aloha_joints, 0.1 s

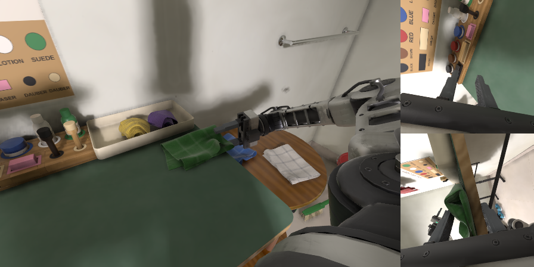R joints 68 85 -105 68 11 81 -35, 397 -438 787, 45 88 -14, -6 -13 -99, 55. L joints 120 43 -96 131 67 -81 -4, 447 108 977, 76 -7 -64, -64 6 -77, 34. Torso joints 248. Base. Head -45 35. Camera 102 -62 1138, 58 -58 -57, -71 -71 0
[2.101, 0.744, -1.672, 2.282, 1.164, -1.417, -0.062, 0.31, 1.184, 1.485, -1.841, 1.186, 0.185, 1.410, -0.603, 0.50, 0.248, 0.000, 0.000, 0.000, -0.784, 0.610]

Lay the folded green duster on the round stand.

[2.101, 0.744, -1.672, 2.282, 1.164, -1.417, -0.062, 0.31, 1.184, 1.485, -1.841, 1.186, 0.185, 1.410, -0.603, 0.43, 0.248, 0.000, 0.000, 0.000, -0.784, 0.610]
